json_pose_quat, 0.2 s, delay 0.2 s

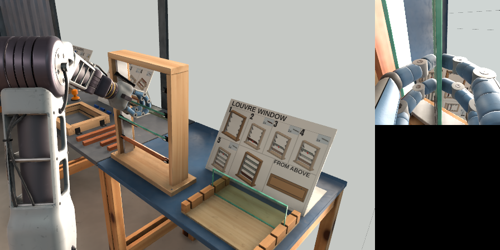R 950 23 275, 68 -44 -58, 49 -31 81, 0, tips 19 -7 147, 18 9 147, -18 9 146, -18 -8 146. Camera -37 -341 676, 89 18 -41, 20 -98 0
{"arm": {"position": [0.950, 0.023, 0.275], "rotation": [0.400, 0.780, 0.429, 0.219], "gripper": 0.000, "thumb": [0.019, -0.007, 0.147], "index": [0.018, 0.009, 0.147], "middle": [-0.018, 0.009, 0.146], "ring": [-0.018, -0.008, 0.146]}}

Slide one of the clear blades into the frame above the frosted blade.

{"arm": {"gripper": 0.004, "thumb": [0.019, -0.010, 0.146], "index": [0.018, 0.012, 0.146], "middle": [-0.018, 0.011, 0.146], "ring": [-0.018, -0.010, 0.145]}}
